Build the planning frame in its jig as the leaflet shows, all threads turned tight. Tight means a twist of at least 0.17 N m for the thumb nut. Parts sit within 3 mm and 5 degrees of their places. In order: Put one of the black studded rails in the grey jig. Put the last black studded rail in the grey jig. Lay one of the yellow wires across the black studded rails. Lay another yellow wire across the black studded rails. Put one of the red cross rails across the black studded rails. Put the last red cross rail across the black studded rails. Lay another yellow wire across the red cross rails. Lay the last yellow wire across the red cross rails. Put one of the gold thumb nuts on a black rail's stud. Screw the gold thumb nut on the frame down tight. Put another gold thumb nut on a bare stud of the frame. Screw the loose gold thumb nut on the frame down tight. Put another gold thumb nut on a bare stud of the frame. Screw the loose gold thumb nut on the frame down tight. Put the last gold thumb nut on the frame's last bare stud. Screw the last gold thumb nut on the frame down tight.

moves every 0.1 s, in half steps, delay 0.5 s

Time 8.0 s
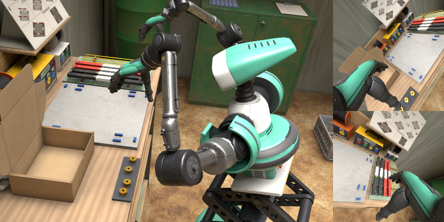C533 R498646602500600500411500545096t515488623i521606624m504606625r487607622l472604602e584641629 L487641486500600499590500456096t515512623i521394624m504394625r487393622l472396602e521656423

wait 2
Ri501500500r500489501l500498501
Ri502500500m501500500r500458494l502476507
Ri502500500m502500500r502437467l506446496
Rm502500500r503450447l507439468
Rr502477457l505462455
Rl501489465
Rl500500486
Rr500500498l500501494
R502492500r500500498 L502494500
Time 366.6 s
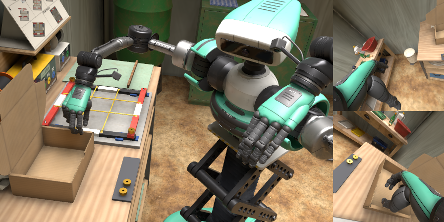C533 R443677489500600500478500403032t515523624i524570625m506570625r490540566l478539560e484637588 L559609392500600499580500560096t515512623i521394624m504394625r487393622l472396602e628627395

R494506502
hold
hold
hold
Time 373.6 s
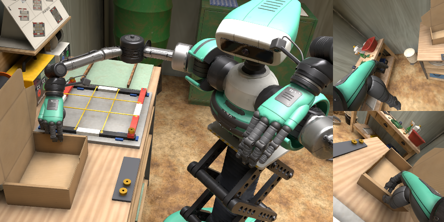C533 R425690489500600500507500400010t516531625i524556626m506556624r490542558l478541553e478642573 L559609392500600499580500560096t515512623i521394624m504394625r487393622l472396602e628627395

Rm500501500r500500502l500500502
Rr500500502
Rr500500502l500500501
Rr500499501
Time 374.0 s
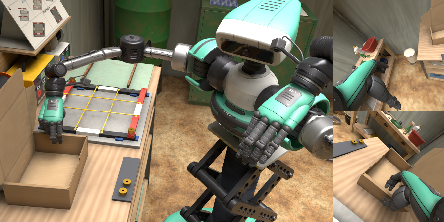C533 R425690489500600500507500400030t515523625i524568626m506567625r490541561l478540556e478642573 L560609392500600499580500560096t515512623i521394624m504394625r487393622l472396602e628627396

Rr500499501
R500494500
R500470500
R504444500500502500500
R518436495500510500500
R531446488500520500500
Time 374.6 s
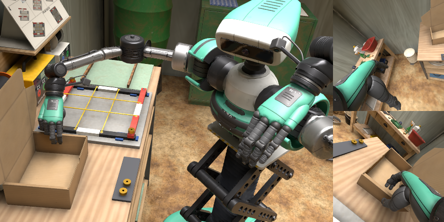C533 R425690489500600500507500400032t515523625i524570626m506570625r490541565l478539559e478642573 L559609392500600499580500560096t515512623i521394624m504394625r487393622l472396602e628627396

R547470481500528500500
R556494476500534500500
R558506474500538500500e512486531
R560506476500538500500
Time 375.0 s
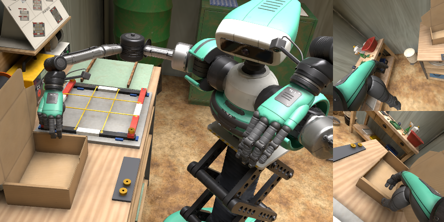C533 R426682489500600500505500400032t515523625i524570626m506570625r490540566l478539560e478640574 L559609392500600499580500560096t515512623i521394624m504394625r487393622l472396602e628627396

R560504476498538500500
R560508474498538498500
R558506472500538498500
R556508472500538498500
